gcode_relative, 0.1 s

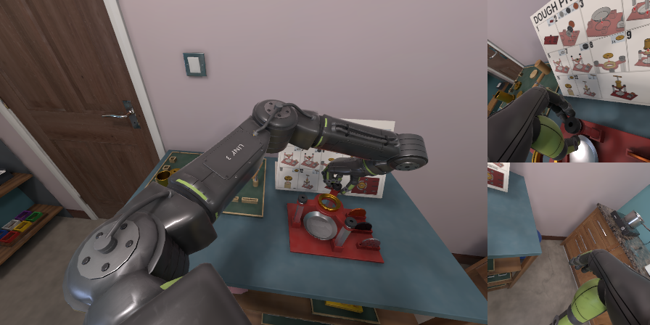R 423 -296 251, 0 0 -100, 100 0 0, 96, tips 15 -12 123, 21 106 124, 4 106 125, -13 107 122, -28 104 102. L 574 203 148, 0 -1 -100, -5 -100 1, 28, tips 13 -25 124, 24 -70 126, 6 -66 124, -10 -43 57, -22 -41 52. Base. Head 51 38. Camera 78 66 574, 50 61 -62, 77 -63 0

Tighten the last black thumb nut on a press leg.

T1 G91 G1 X0.1 Y-0.6 Z-0.2
T2 G91 G1 X0.3 Y-1.2 Z0.7 A0.0 B0.0 C8.0 S28.4
T2 M100 (ring) 0.0 1.0 1.7
T2 M100 (little) 0.2 1.5 1.9
